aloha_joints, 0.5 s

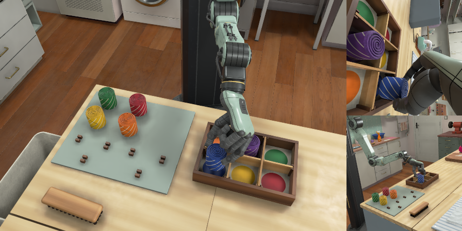R joints 10 16 94 -5 -56 -50, 728 -151 100, 30 -60 -74, 90 45 0, 32, tips 20 21 149, 20 89 150, 8 54 75, -14 51 67. Torso joints 747. Camera 1175 -313 801, -64 6 -76, 13 99 -3
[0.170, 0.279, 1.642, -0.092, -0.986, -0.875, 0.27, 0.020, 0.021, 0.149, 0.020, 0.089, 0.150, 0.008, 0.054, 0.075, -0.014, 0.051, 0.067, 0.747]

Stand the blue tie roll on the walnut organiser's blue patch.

[0.171, 0.262, 1.564, -0.096, -0.890, -0.866, 0.18, 0.020, 0.025, 0.149, 0.020, 0.085, 0.150, 0.008, 0.054, 0.075, -0.014, 0.052, 0.067, 0.747]
